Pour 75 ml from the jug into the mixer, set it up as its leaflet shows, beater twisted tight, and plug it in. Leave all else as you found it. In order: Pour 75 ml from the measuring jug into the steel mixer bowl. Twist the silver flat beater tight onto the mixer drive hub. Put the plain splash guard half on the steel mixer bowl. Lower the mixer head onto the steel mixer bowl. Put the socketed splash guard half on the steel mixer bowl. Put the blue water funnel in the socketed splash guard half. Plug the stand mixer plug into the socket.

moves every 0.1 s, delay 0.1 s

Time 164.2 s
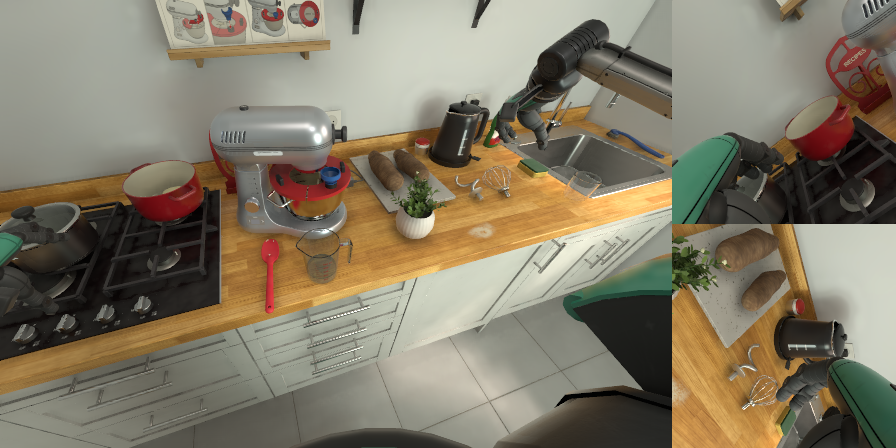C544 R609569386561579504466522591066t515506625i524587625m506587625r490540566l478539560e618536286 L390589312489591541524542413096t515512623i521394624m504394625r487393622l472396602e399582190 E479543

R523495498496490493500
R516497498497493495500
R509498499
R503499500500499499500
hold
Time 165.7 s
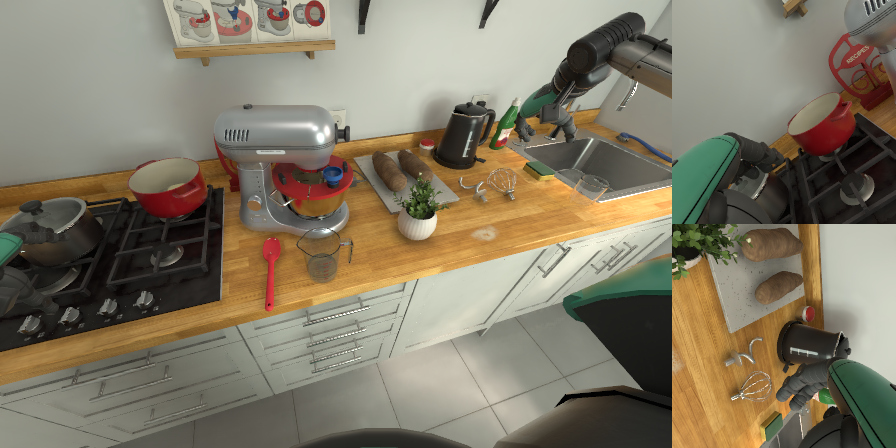C544 R619566386567574508456531584066t515506625i524587625m506587625r490540566l478539560e620535283 L390589312489591541524542413096t515512623i521394624m504394625r487393622l472396602e399582190 E479543

B491481524
B490478527
B488475531
B487472534
B486469537
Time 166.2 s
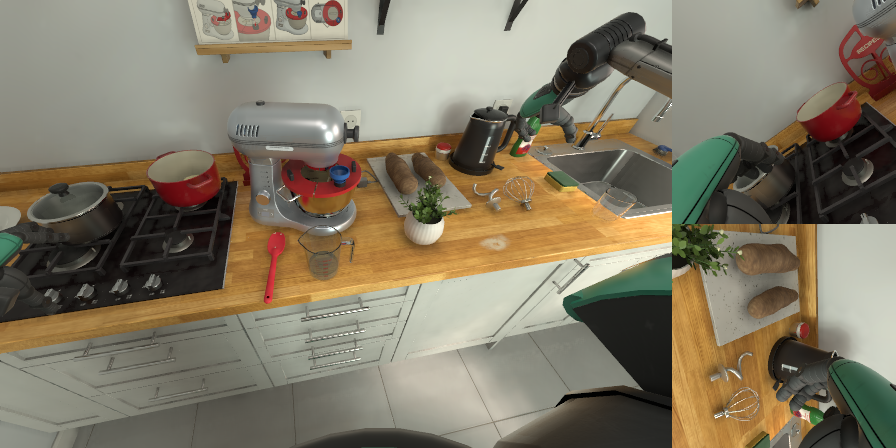C544 R619566386567574508456531584066t515506625i524587625m506587625r490540566l478539560e620535282 L390589312489591540524542413096t515512623i521394624m504394625r487393622l472396602e397582192 E479543

B485468540
B484466543
B484463545
B483461547
B482460549
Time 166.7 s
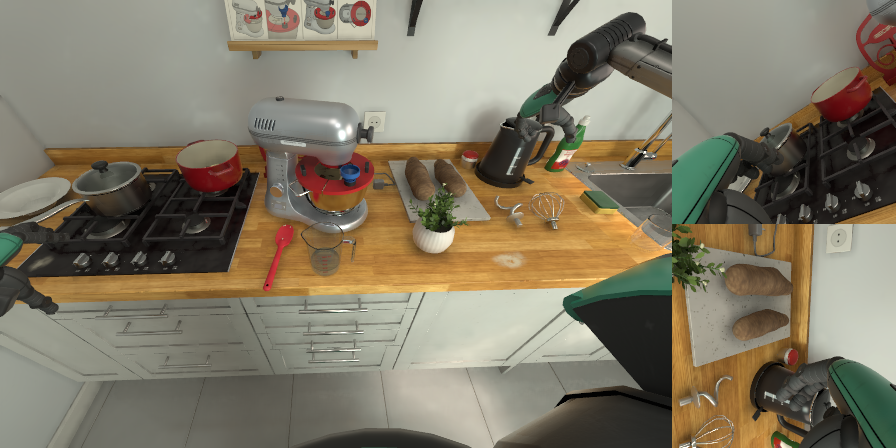C544 R619566386567574508456531585066t515506625i524587625m506587625r490540566l478539560e619535281 L390589312489591541524542413096t515512623i521394624m504394625r487393622l472396602e396582193 E479543

B482459551
B481457553
B480456554
B480455555
B480454556
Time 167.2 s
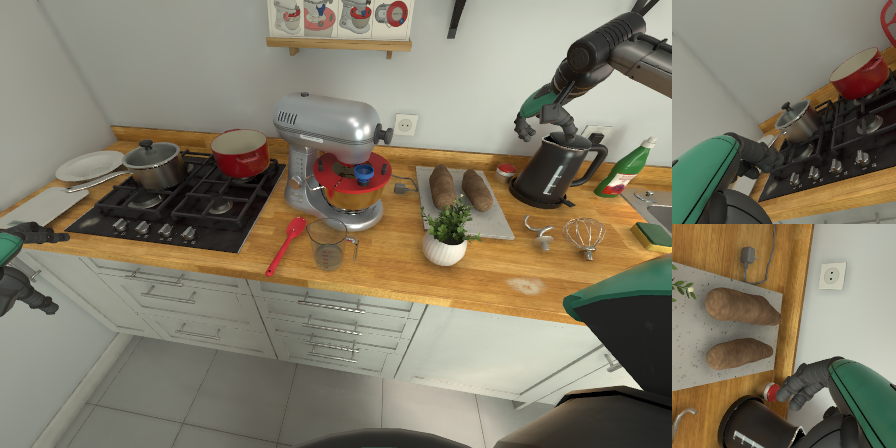C544 R619566386567574508456530585066t515506625i524587625m506587625r490540566l478539560e620535283 L390589312489591541524542413096t515512623i521394624m504394625r487393622l472396602e399582191 E479543

B480453556
B480453557
B480454557
B479454557
B480454556
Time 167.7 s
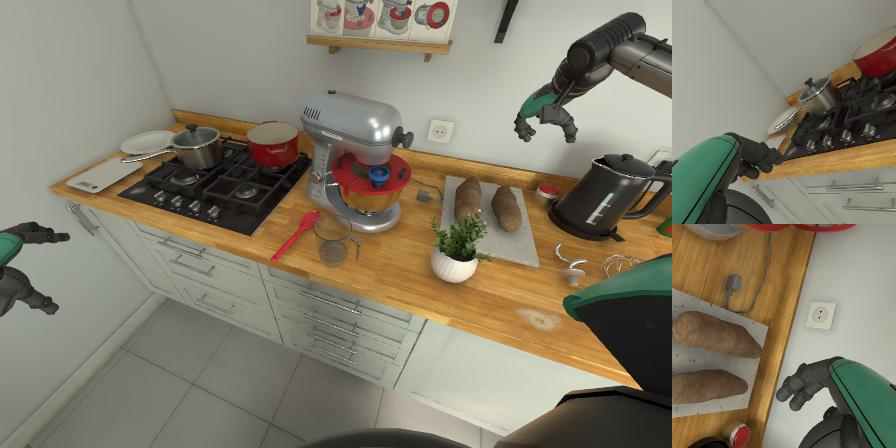C544 R619566386567574508456531584066t515506625i524587625m506587625r490540566l478539560e618535281 L390589312489591541524542413096t515512623i521394624m504394625r487393622l472396602e395582193 E479543

B480454556
B480455555
B480456554
B481457552
B482459550
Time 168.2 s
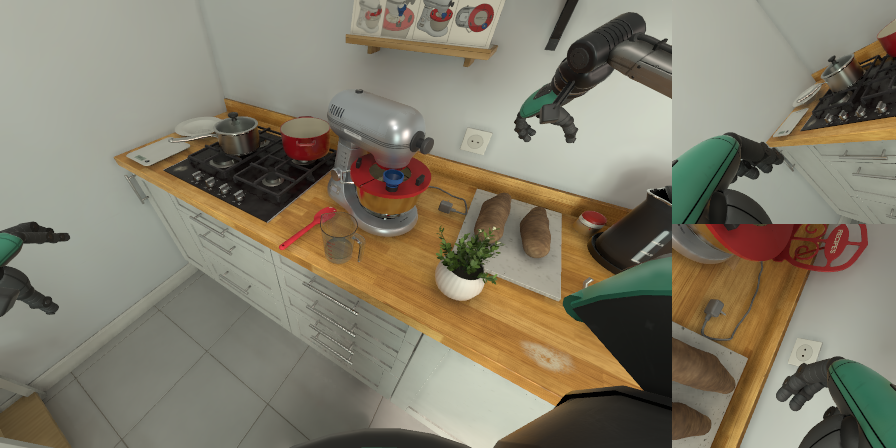C544 R618566386567574508456530584066t515506625i524587625m506587625r490540566l478539560e618535281 L390589312489591541524542413096t515512623i521394624m504394625r487393622l472396602e395582193 E479543

B483460549
B483462547
B484464544
B485466542
B485468539
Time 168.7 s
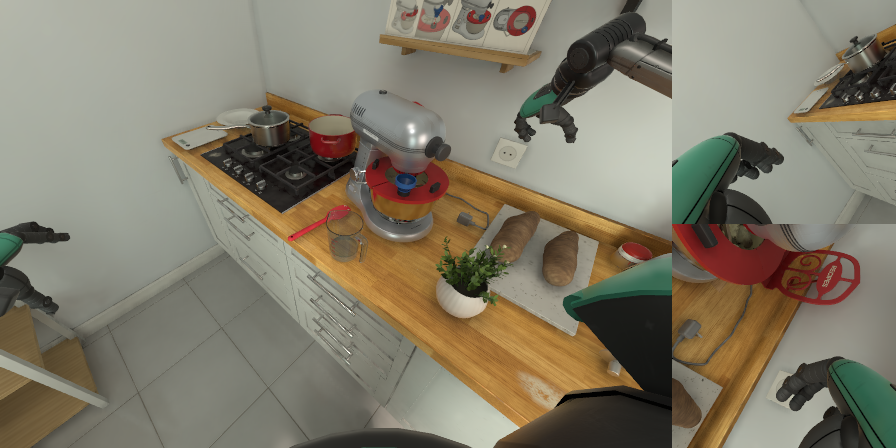C544 R619566386567574508456530584066t515506625i524587625m506587625r490540566l478539560e618535281 L390589312489591541524542413096t515512623i521394624m504394625r487393622l472396602e396582192 E479543

B486471536
B488473533
B489475531
B489478527
B491481523
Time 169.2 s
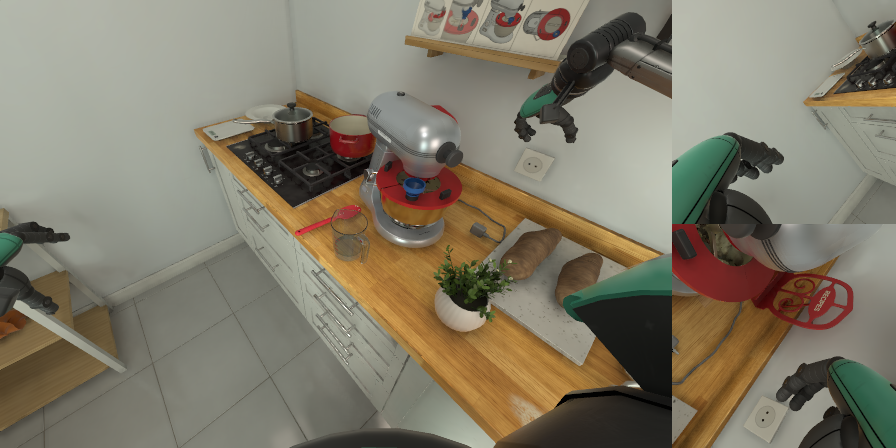C544 R619566386567574508456530584066t515506625i524587625m506587625r490540566l478539560e619535282 L390589312489591541524542413096t515512623i521394624m504394625r487393622l472396602e397582192 E479543

B493484520
B494487517
B495490513
B496493509
B498496505
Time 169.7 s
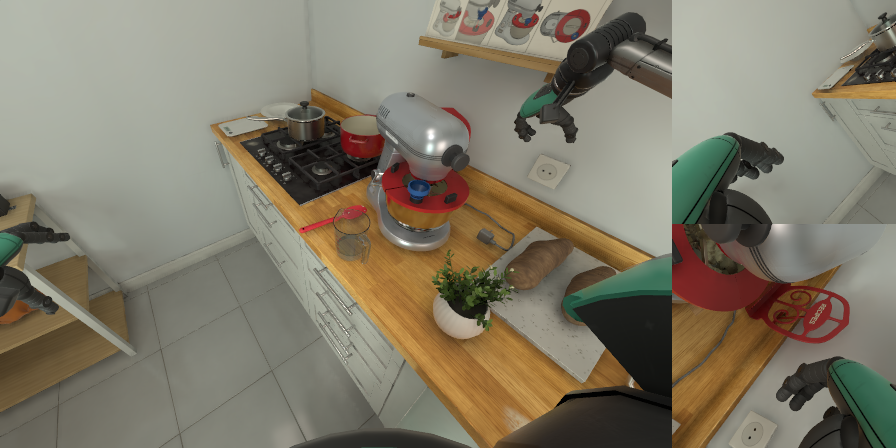C544 R619567386567574508456530584066t515506625i524587625m506587625r490540566l478539560e619535283 L390589312489591541524542413096t515512623i521394624m504394625r487393622l472396602e398582191 E479543

hold
hold
hold
hold
hold
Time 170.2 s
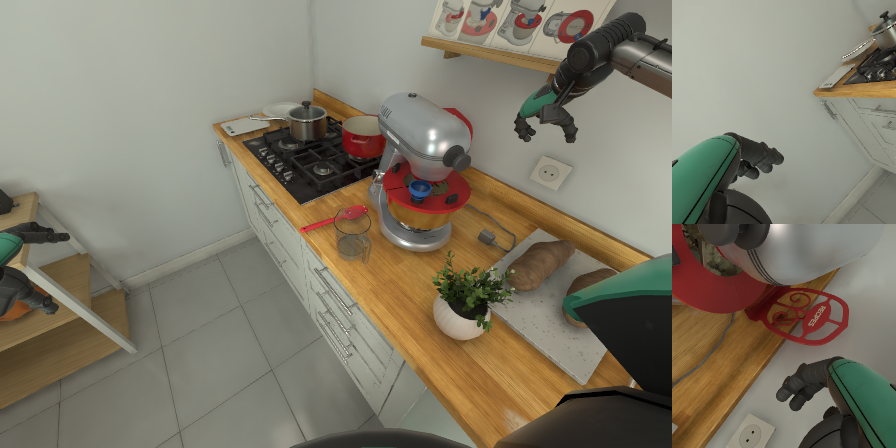C544 R619566386567574508456531584066t515506625i524587625m506587625r490540566l478539560e620535283 L390589312489591540524542413096t515512623i521394624m504394625r487393622l472396602e399582190 E479543

hold
hold
hold
E498500
E482495
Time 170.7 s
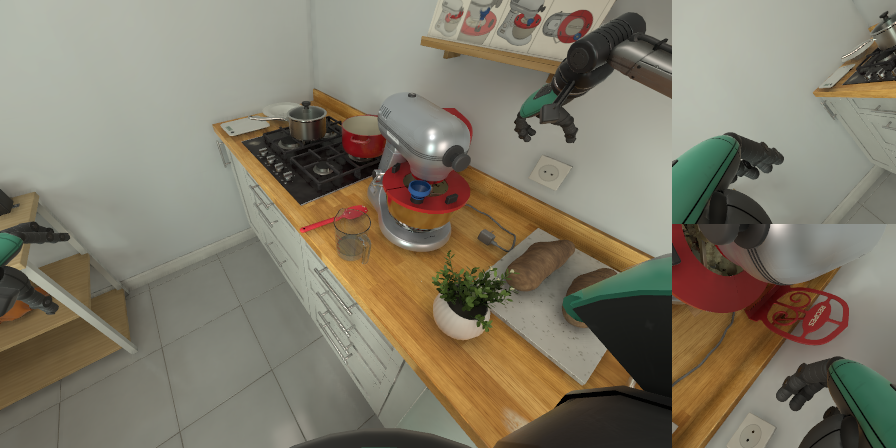C544 R619566386567574508456530584066t515506625i524587625m506587625r490540566l478539560e620535283 L390589312489591541524542413096t515512623i521394624m504394625r487393622l472396602e399582190 E479543

E453485
E419473
E390464
E375459
E378460
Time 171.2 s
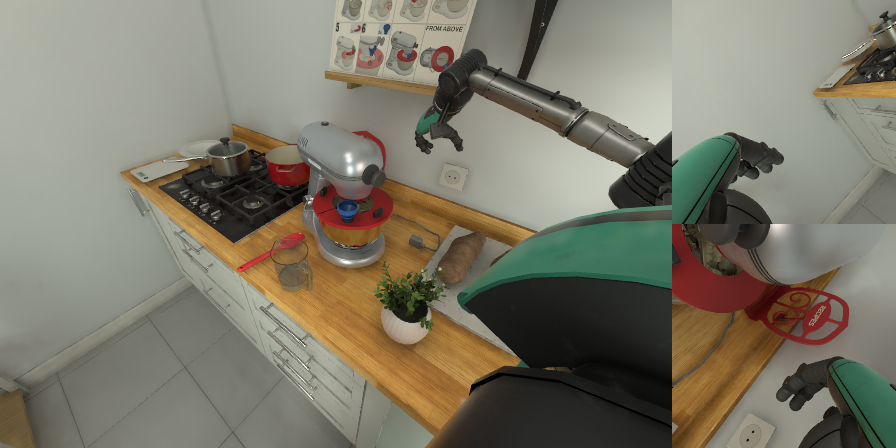C536 R545570417558574535426530560066t515506625i524587625m506587625r490540566l478539560e587538324 L365592257473591533557542430096t515512623i521394624m504394625r487393622l472396602e422586150 E456536

E397466
E431477
hold
hold
hold
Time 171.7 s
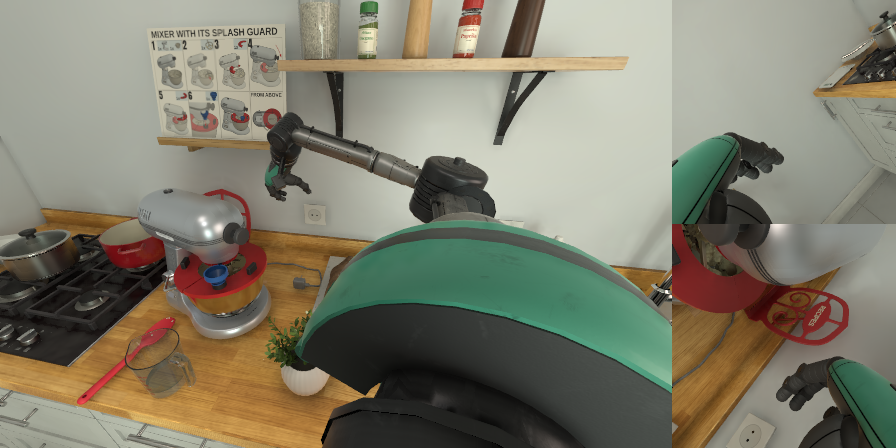C529 R473573418542574553409531529066t515506625i524587625m506587625r490540566l478539560e547541346 L363595204464591521579542455096t515512623i521394624m504394625r487393622l472396602e455589125 E435529

hold
hold
hold
hold
hold
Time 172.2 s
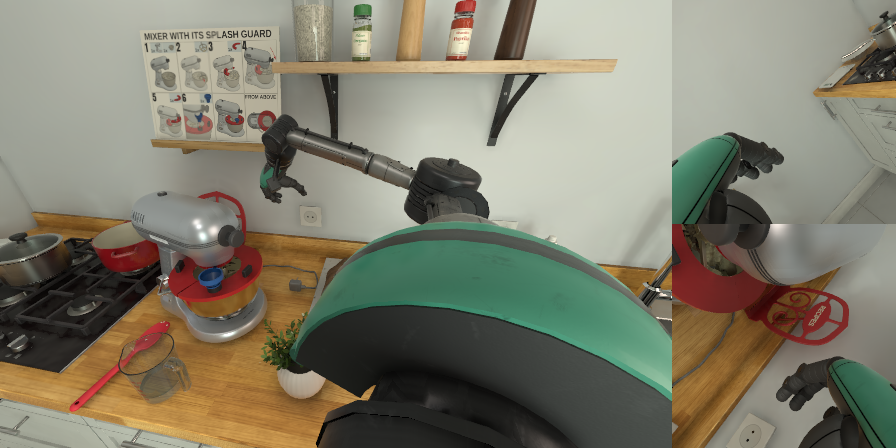C529 R471573418541574554409531528066t515506625i524587625m506587625r490540566l478539560e546541347 L363595203463591521579542456096t515512623i521394624m504394625r487393622l472396602e456589124 E434529

hold
hold
hold
hold
hold
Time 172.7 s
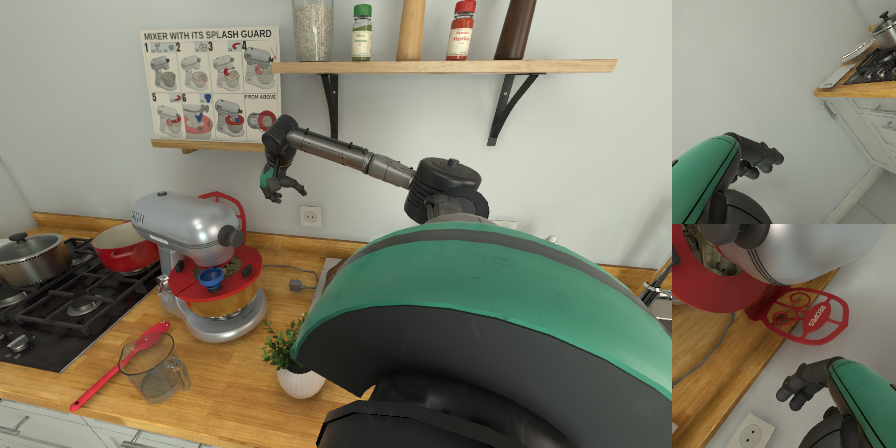C529 R471573418541574554409531528066t515506625i524587625m506587625r490540566l478539560e546541347 L363595203463591521579542456096t515512623i521394624m504394625r487393622l472396602e456589124 E434529

hold
hold
R500501500 L500501500
R500505500e500505500 L500505500e500506501
R500510500e500511500 L500510500e501512502
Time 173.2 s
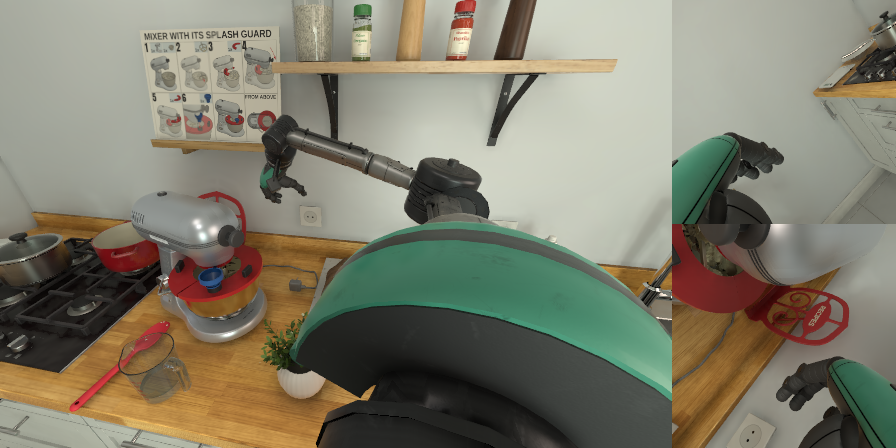C529 R471573418541574554409530528066t515506625i524587625m506587625r490540566l478539560e546541347 L363595203463591521579542456096t515512623i521394624m504394625r487393622l472396602e456589124 E434529

R500515500e500517500 L500515500e500518502
R500518500e500520500 L500518500e500521501
R500521500e500522500 L500522500e501524501
R500525500e500522500 L500526500e502526502
R500524500e500521500 L500524500e501524502
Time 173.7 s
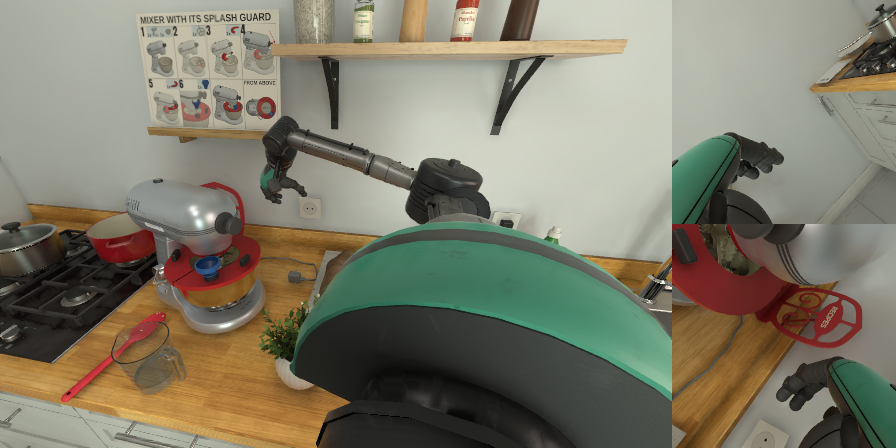C529 R472574418541574553409531528066t515506625i524587625m506587625r490540566l478539560e546540346 L364596203463591521579542456096t515512623i521394624m504394625r487393622l472396602e457589125 E434529

R500522500e500521500 L500523500e500523501
R500521500e500521500 L500521499e499523501
R500521500e499521500 L500521499e499523501
R500521500e499521500 L500521500e499523501
R500522500e499521500 L500522500e499523501
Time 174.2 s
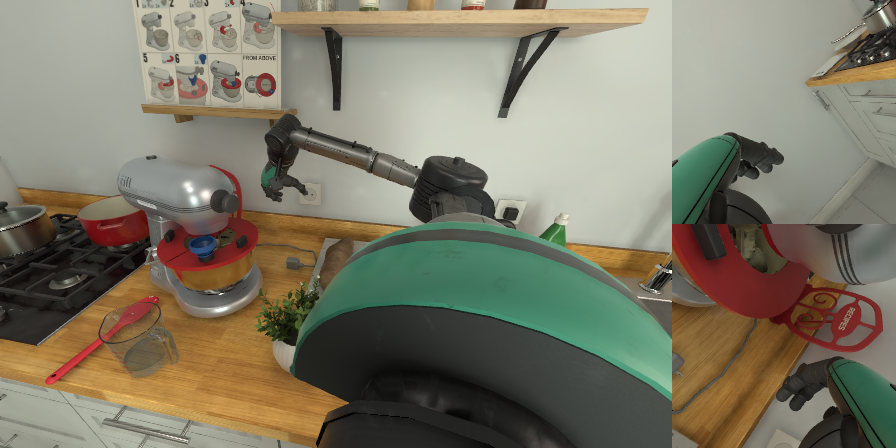C530 R474574417541574554409531528066t515506625i524587625m506587625r490540566l478539560e549540345 L366596202463591521579542456096t515512623i521394624m504394625r487393622l472396602e460590124 E434529

R499522500e499520500 L500522500e499524501
R500522500e500520500 L500522500e499524502
R500523500500500499500e500520500 L500523500e499524502
R500522500e500519500 L500523500500500499500e499524501
R500524499e500518500 L500523500e499524501
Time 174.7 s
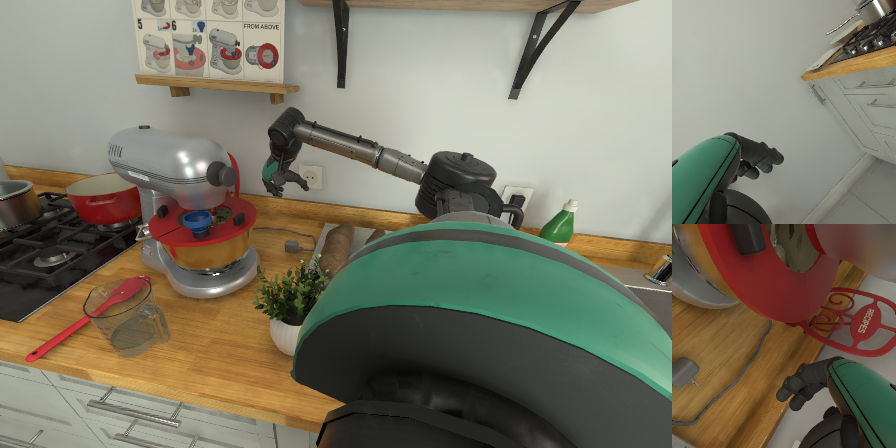C530 R477573416542573554409531528066t515506625i524587625m506587625r490540566l478539560e552537344 L369596201464591521579542456096t515512623i521394624m504394625r487393622l472396602e463589123 E434529

R500522500e500518500 L499522500e499524501
R500522500e500518500 L500522500e500524501
R500522500e500516500 L500523500e501524501
R500522500e500515500 L500523500e501523501
R500521500e500515500 L500521500e500522501
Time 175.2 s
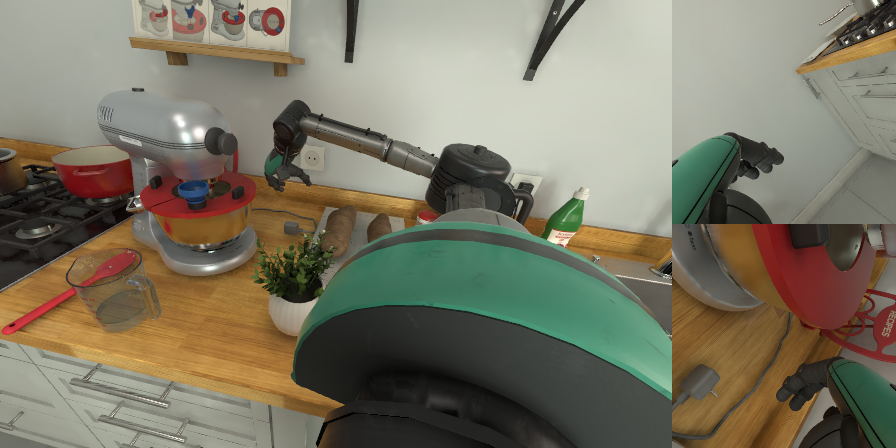C531 R482573413542573553409531528066t515506625i524587625m506587625r490540566l478539560e556533342 L373595199464591521580541456096t515512623i521394624m504394625r487393622l472396602e467589122 E434529

R500520500e500514499 L500520500e500522501
R500520500e500513499 L500520500e500523502
R500520500e500512499 L500520499e500523502
R500520500e500512498 L500520499e500523502
R500519500e500512498 L500520500e500524502
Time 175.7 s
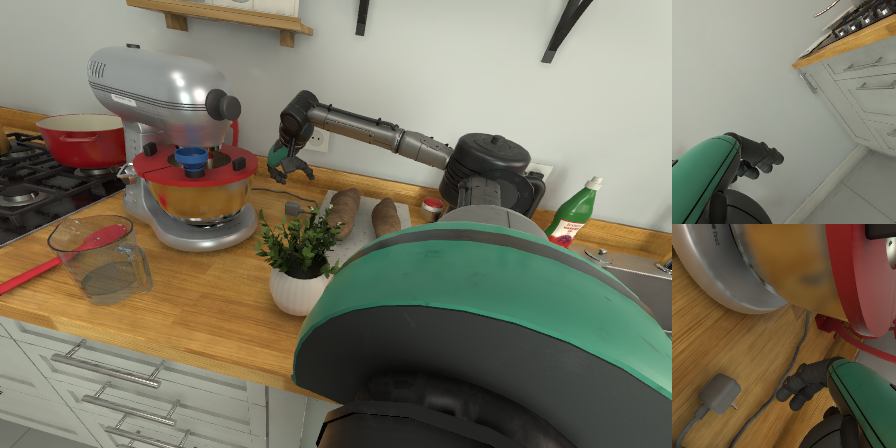C532 R487571411542573553409531529066t515506625i524587625m506587625r490540566l478539560e561528339 L378593197464591521579541455096t515512623i521394624m504394625r487393622l472396602e472588121 E434529

R500515500e500512497 L500516500500500501500e499523502
R501511499e500510497 L501511500e497520501
R501506499500500501500e501505497 L501506500e498514502
hold
hold
